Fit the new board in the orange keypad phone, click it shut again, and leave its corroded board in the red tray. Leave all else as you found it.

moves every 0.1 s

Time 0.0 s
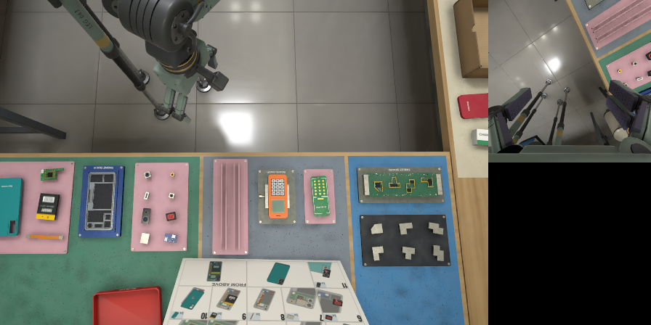C583 R474641307504600501450503413120e507614382

R500500500500500500460
R503501497499502499460
R508504492496504498460
R514507486493508497460
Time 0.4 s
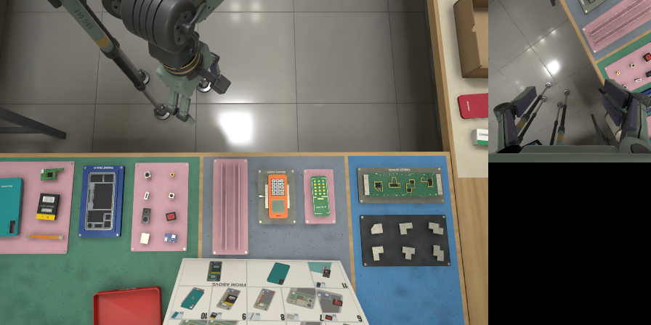C583 R476642305506600497447501415104e507615382

R519509481491511495460e506513503
R522510478490512494460e502506510
R523510476488513494467e503508512
R523510477488513494500
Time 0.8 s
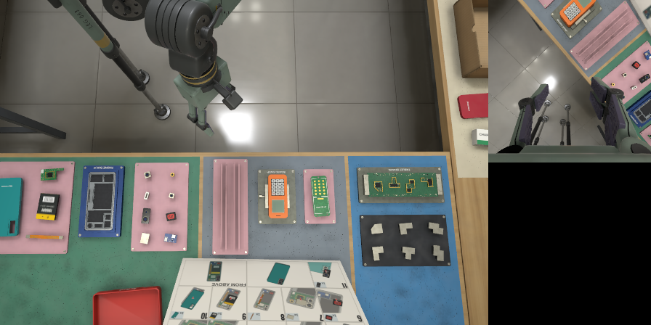C583 R484646297511598483434495425072e509620385

R524511476488513494500
R524511476488513493500
R524510476488513493500
R523510476488513494500
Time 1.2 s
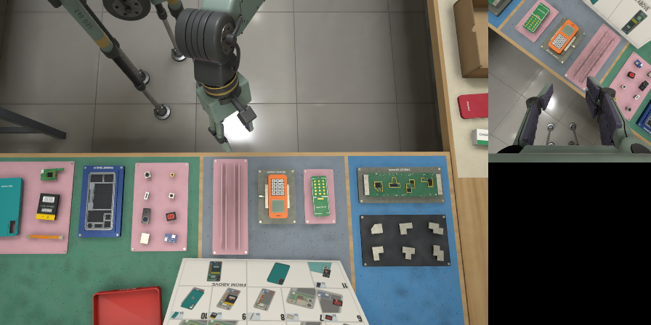C583 R495651285515591462419490443058e512629387

R524511476488514494500
R523511476488513494500
R523510476488513494500
R523510477488513494500
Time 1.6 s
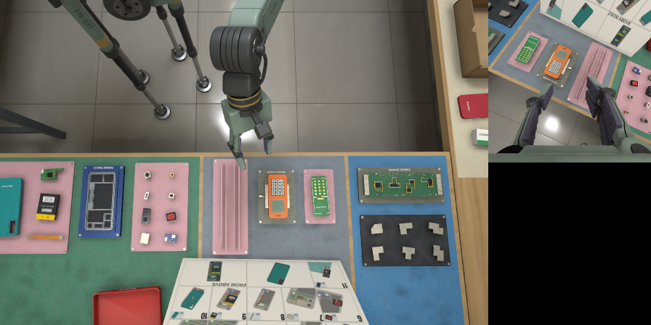C583 R505655275513582445408489462058e515642389

R523510477488513493500
R524511476488513493500
R524511476488513494500
R522510477489513494500
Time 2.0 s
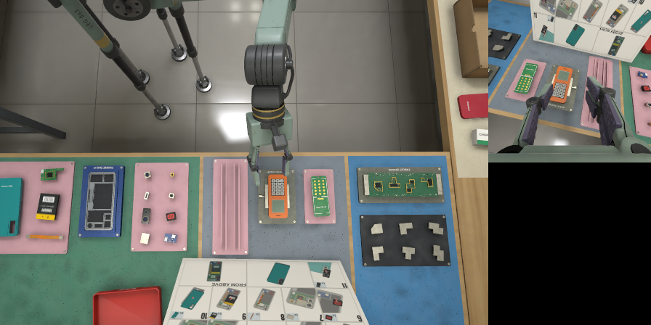C583 R515660265508571430402494482058e516655389

R522510477489513494500
R520511480489511495500
R515512486491509496500
R508513491495506497500
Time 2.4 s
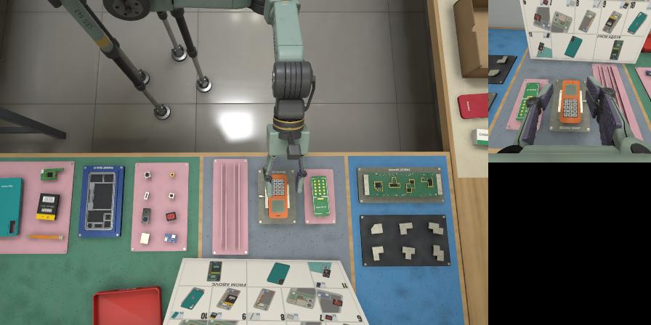C583 R523665258501560420400499498058e515667388

R504515495
R502512498499500500500
hold
hold
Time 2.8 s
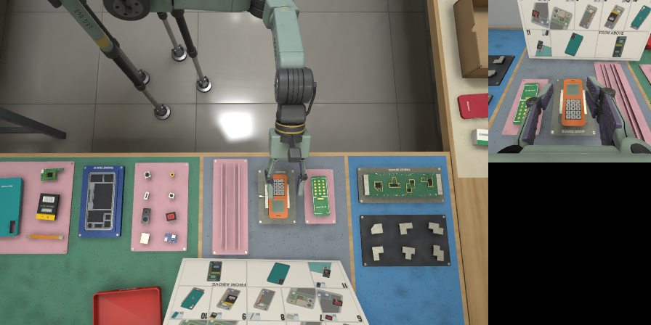C583 R524669257501559420400500499058e514670388

hold
hold
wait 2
R497508496
R494515492
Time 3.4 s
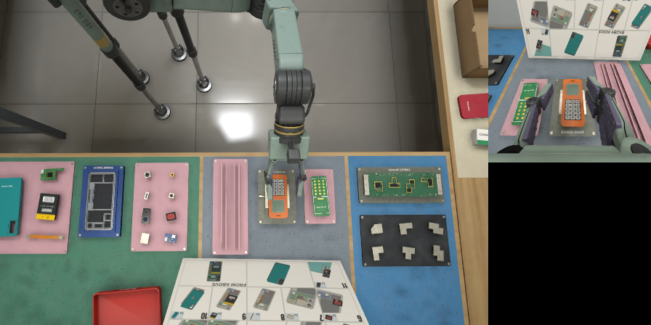C583 R523671256501559420400500499058e514671388

R494521491500501500500
R497522494
R498522497
R499520499
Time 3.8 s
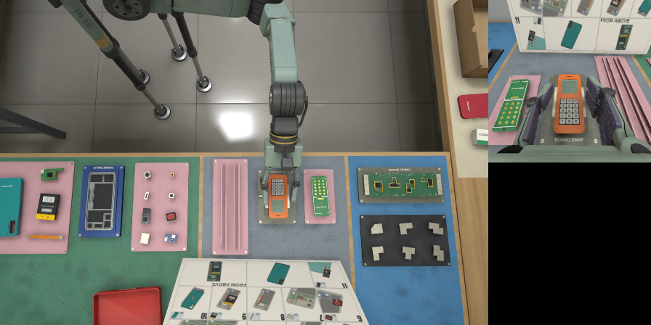C583 R521679254500559420400500500058e513676387

R500515500
R500510500
R500504500
hold
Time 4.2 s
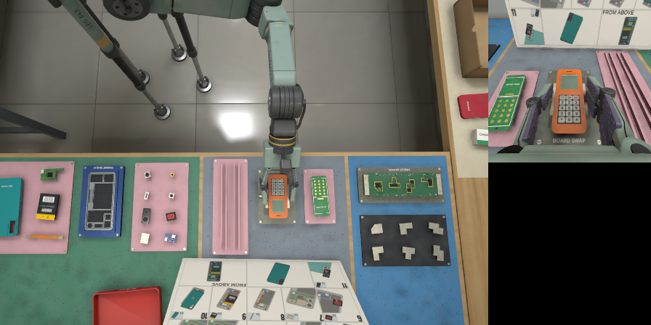C583 R521683254500559420400500500058e512678387

hold
R500500500500500500484
hold
hold
hold
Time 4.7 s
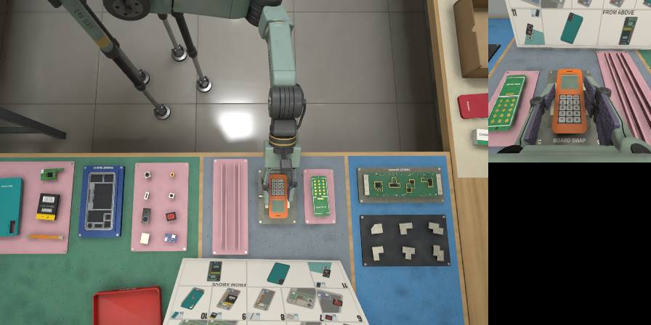C583 R521683254500559420400500500049e512678387

hold
hold
hold
hold
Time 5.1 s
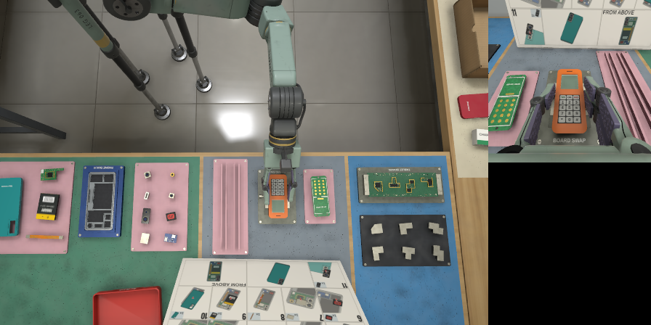C583 R521683254500559420400500499049e512678387

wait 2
R500496500
R500493500
R500490500
R500486500
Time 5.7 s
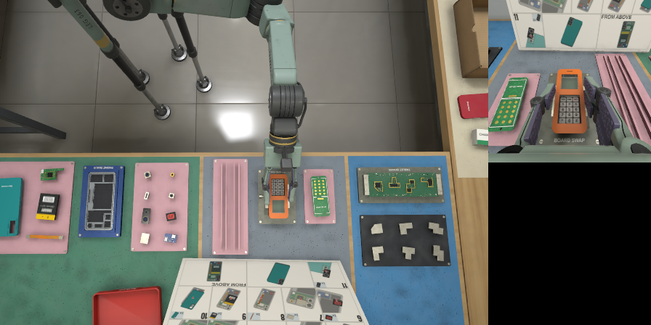C583 R521680254500559419400500500049e513677387

R500491500
R498490500
R490488499
R479489498
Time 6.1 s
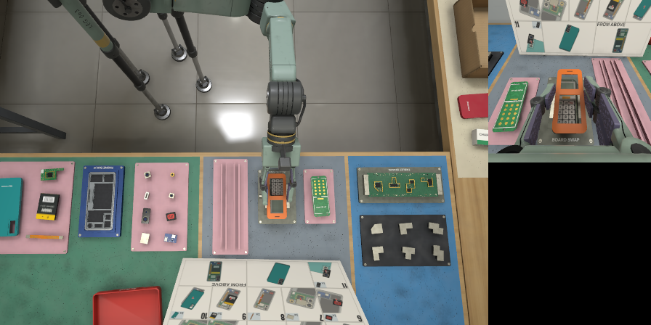C583 R518676253500559420400500500049e514674386

R463497496e500502493
R451506494e499507491
R445510493e499506488
R448510494e500502489
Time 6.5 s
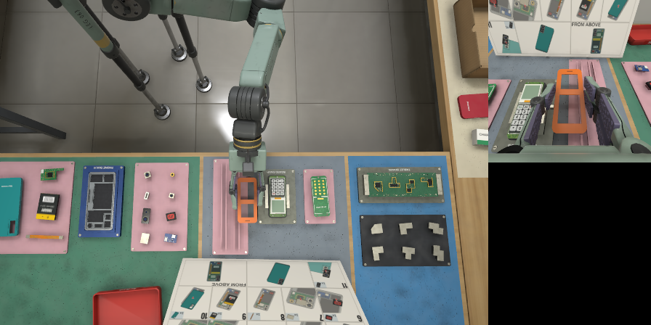C583 R498678251501559420400500499049e514676383

R460513496e499505491
R475516497e497510493
R488515498
R497511500
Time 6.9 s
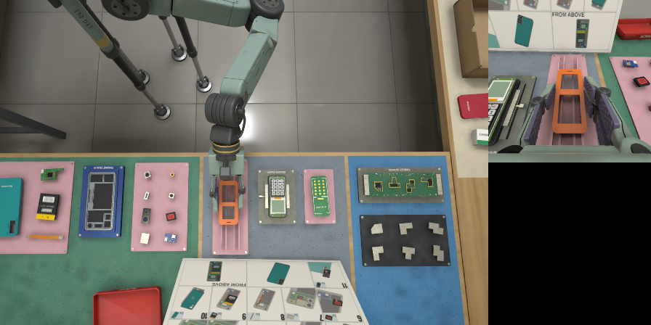C583 R488684249500559420400500500049e513679380

R500506501
R501502500500500500510
R500500500500500500509
R500500500
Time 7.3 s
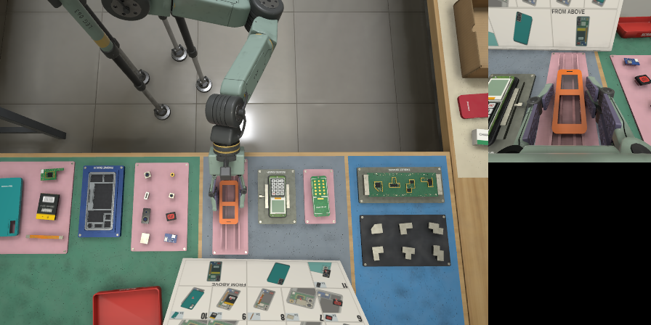C583 R488685250500559420400500500058e512680380

hold
hold
hold
R500490500
R502481500500500500479
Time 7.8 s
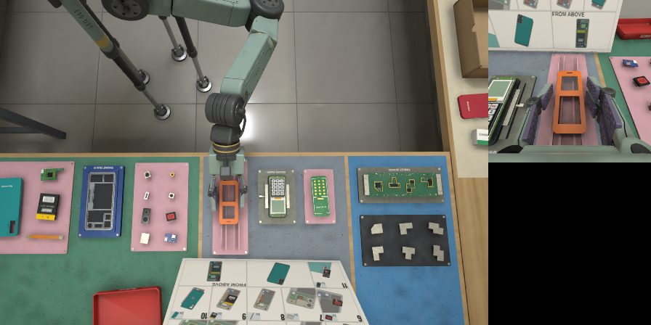C583 R489682250500559419400500500058e513679380

R513480504500500503500
R525485507500500506500
R538491511500500509500
R543494513500500511500
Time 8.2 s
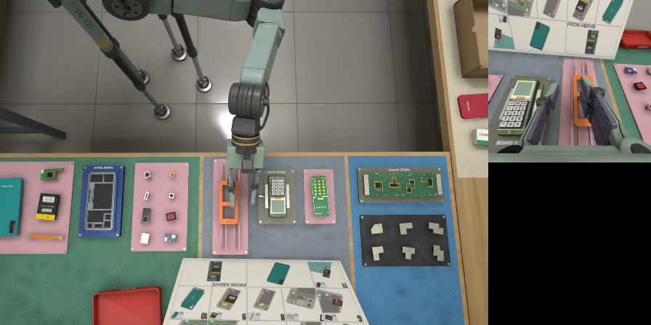C583 R501676253495559420400490500037e513677383

R547496514500500512500
R545497513500500511500
R541498511500500509500
R532499509501500508500
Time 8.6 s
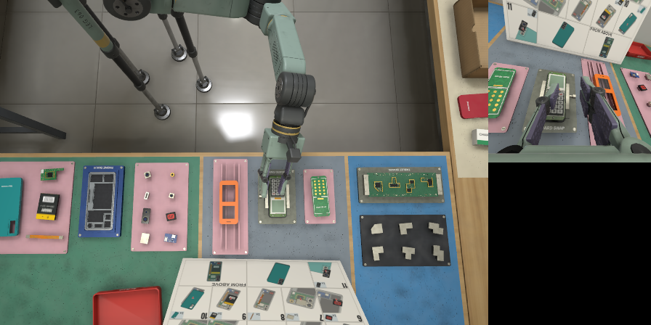C583 R517675258486558420403476500037e512679388

R521502506
R511506503500500502500
R504506501
hold
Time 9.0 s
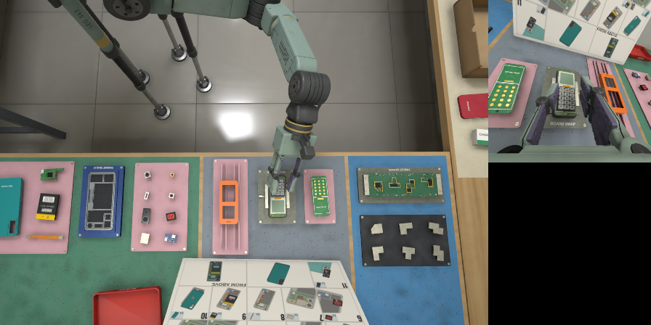C583 R523677260483557420404472500037e512680388

hold
hold
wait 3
R500506500
R500511500500499500500
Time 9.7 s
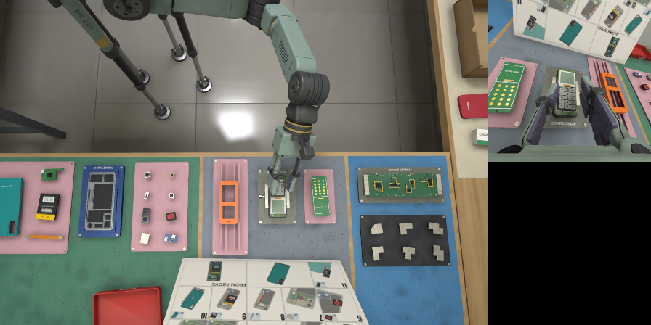C583 R523678260483557420404472500037e512680388

R500512500
R500508500
R500504500
R500502500
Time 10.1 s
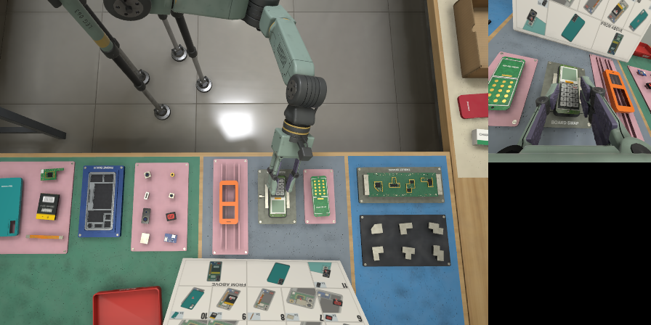C583 R523681260484557420404472499037e511683389

hold
R500500500500500500492
hold
hold
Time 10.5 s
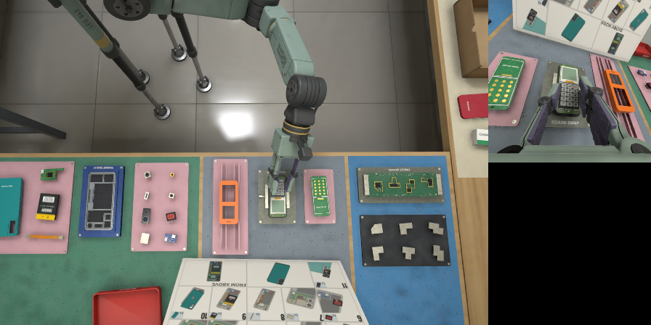C583 R523682260484557420404472499032e511683389

hold
hold
hold
R500495500
R501490500
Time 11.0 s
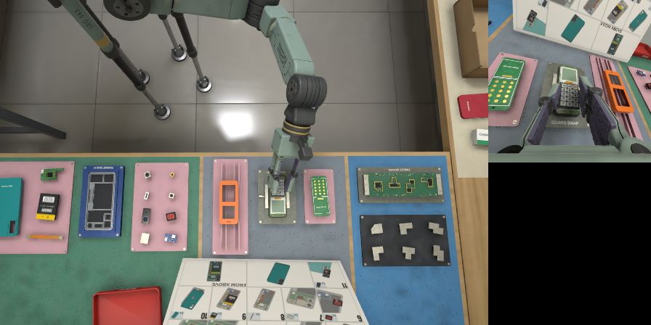C583 R523680260484557420404472499031e511682389

R511490500
R524495500500499501500
R540501500500498501500
R549505500500497500500
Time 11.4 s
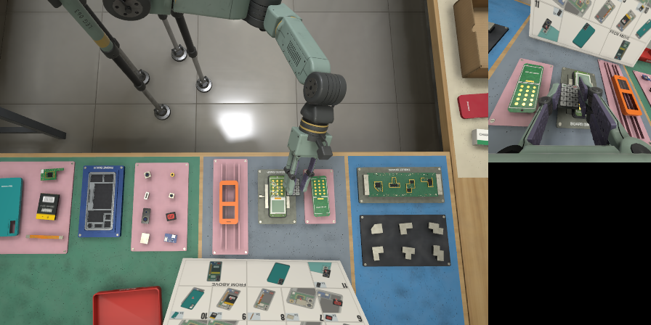C583 R535679260485557419404471497031e512680387

R550505500500497499500
R545506500
R530508500500498500500
R515509501
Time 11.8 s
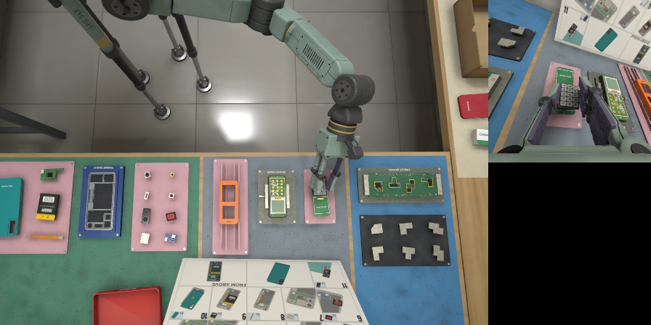C583 R551682260487557419404471495031e513677382

R505506500
hold
hold
hold
hold
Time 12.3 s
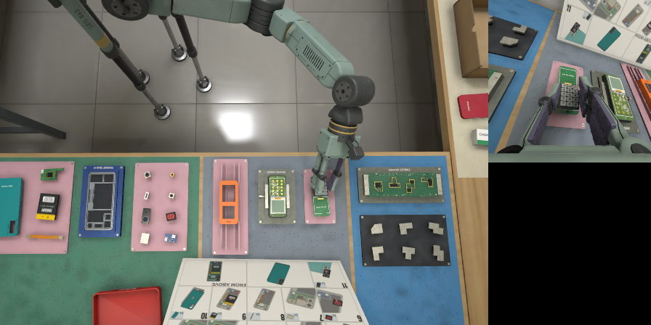C583 R552683260488557419404471494031e513678382

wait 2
R500501500
R500502500500499500500
R500503500
R500502500
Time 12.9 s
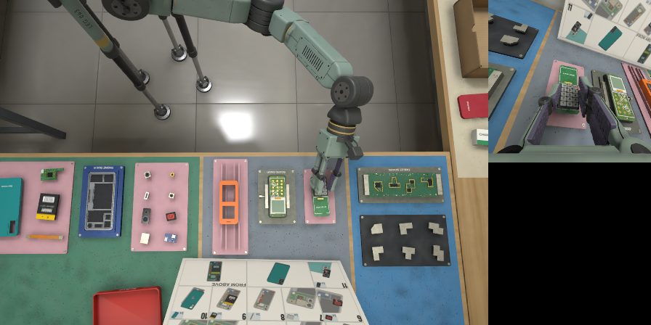C583 R552684260488557419404471493031e513678382

R500502500
hold
R500501500
R500500500500500500506
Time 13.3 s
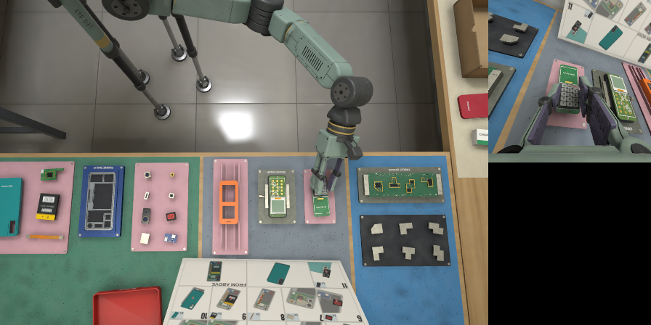C583 R552684260488557419404471493031e513678382

hold
hold
hold
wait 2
R500489500
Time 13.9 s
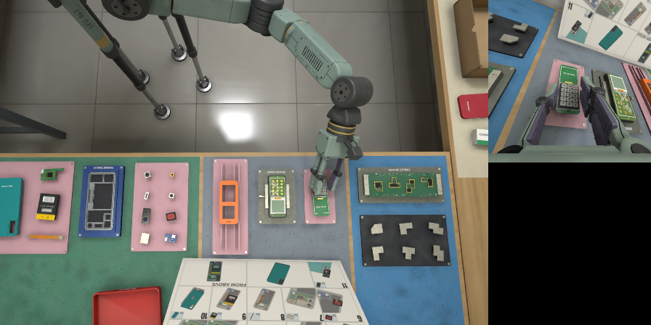C583 R552684260488557419404471493037e513678382

R497479499500500500504
R483479493500501499500
R468486486500502499500
R457494481500503498500
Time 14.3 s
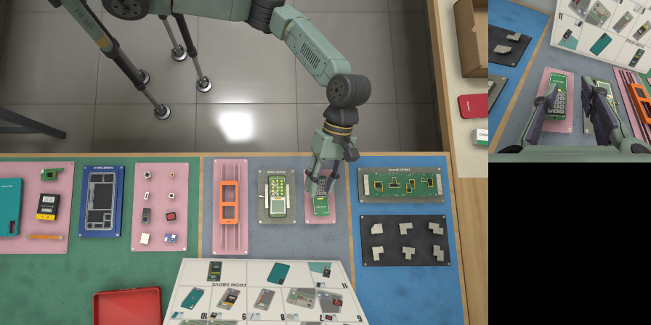C583 R545677257488557419404472495041e514675381

R452496480500503498500e499505495
R454498481500503499500
R461499484499502499500
R474502490499502499500
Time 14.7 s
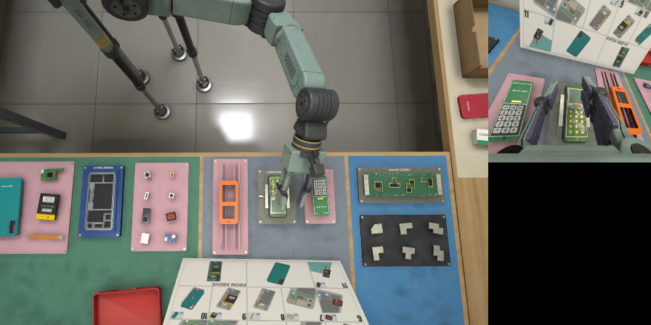C583 R527675249487557419403475498041e514676379

R485506495
hold
R499502499
hold
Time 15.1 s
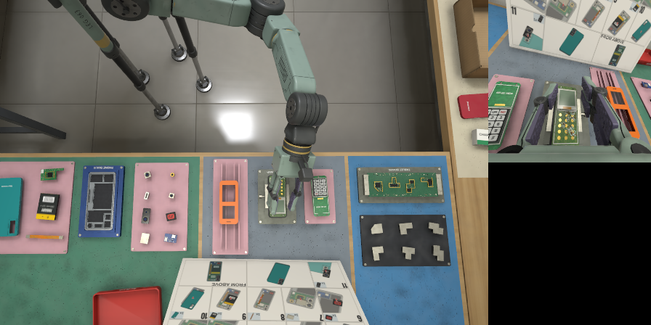C583 R523677248486557419403475499041e513677379

hold
hold
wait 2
R500507500
R500514500
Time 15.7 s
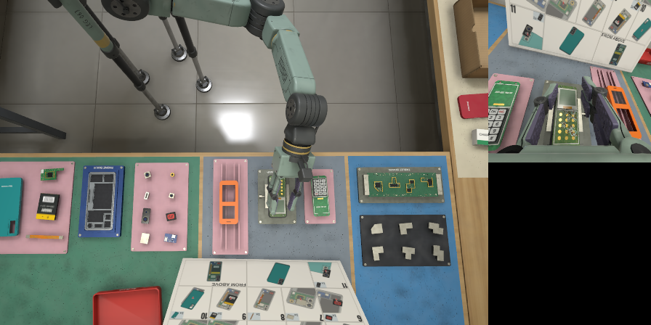C583 R523679248486557419403475499041e513678379

R500513500
R500509500
hold
R500503500
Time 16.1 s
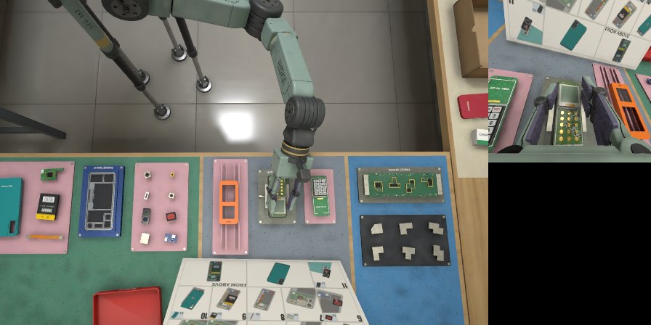C583 R523682248486557419403475499041e512680379

hold
hold
R500500500500500500492
hold
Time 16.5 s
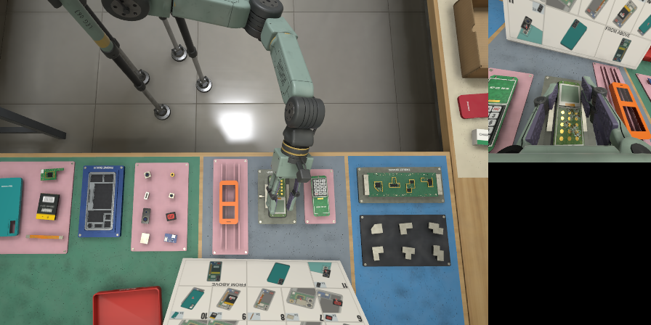C583 R523682248486557419403475499040e512681379

hold
hold
hold
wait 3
R500496500
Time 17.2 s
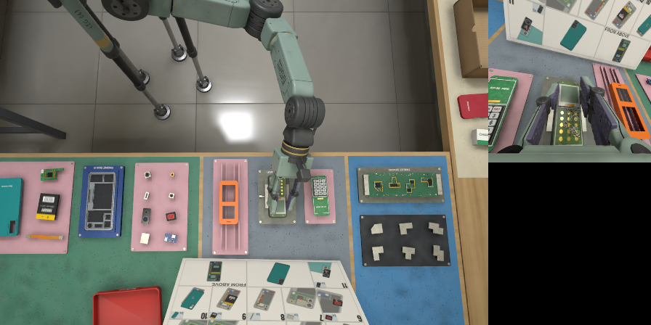C583 R523682248486557419403475499036e512681379

R501491500
R508489500
R517493500
R529499500500499500500
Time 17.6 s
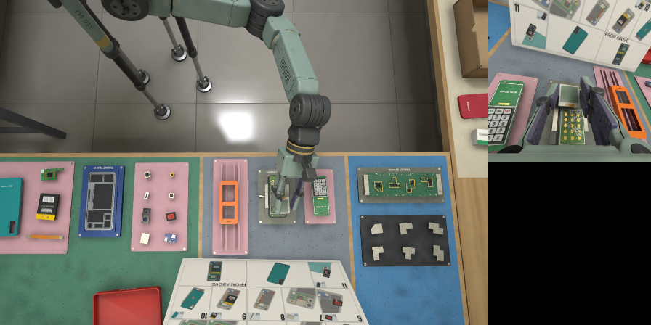C583 R526679248486557419403475499036e513678378

R539503500500498500500
R543505500500498500500
R544505500500498500500
R538505501500498500500
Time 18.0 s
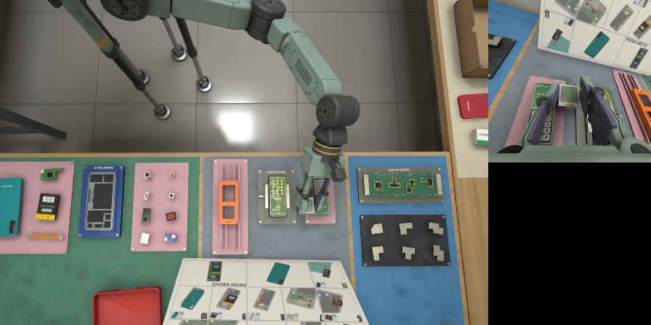C583 R544680248487557419403474497036e513676374

R530505501500498499500
R519506500500498499500
R509507500
R502505500
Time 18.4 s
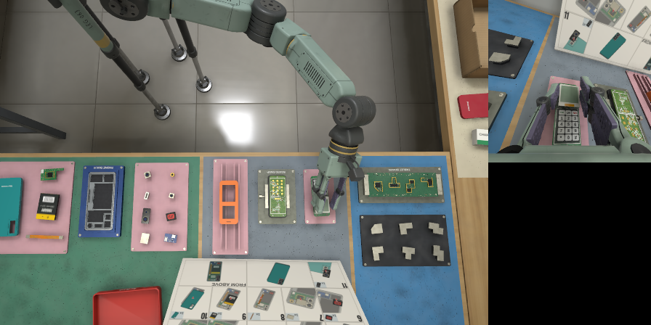C583 R552683248489557419403475495036e513675371

R501502500
hold
hold
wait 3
R499501500
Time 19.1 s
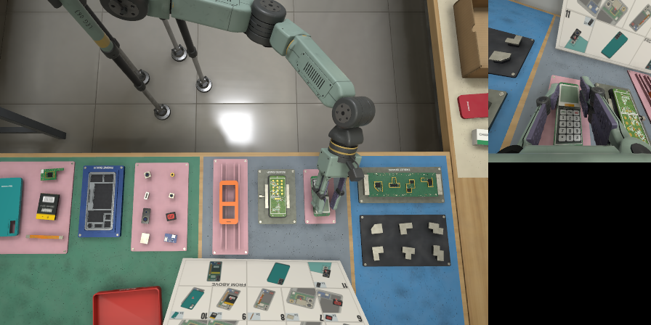C583 R553684248489557419403475495036e513675371

R499502499
R499503499
R499503500
R500502500
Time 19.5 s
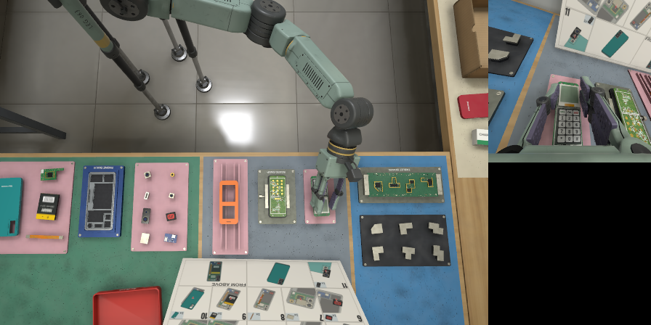C583 R552685248489557419403475495036e513676371

R500502500
R500501500
R500501500500500500506
hold
